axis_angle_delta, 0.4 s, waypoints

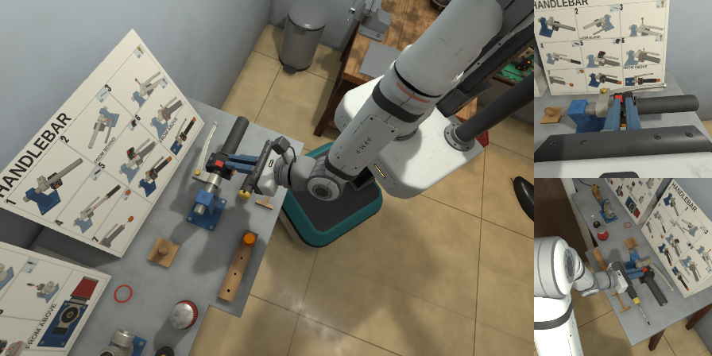R 537 -68 142, 55 -71 -44, -79 -62 1, 8. Camera 685 174 745, -30 -26 -92, -85 52 13

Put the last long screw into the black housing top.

position: 0.0 0.0 -0.8; gripper: 0.0
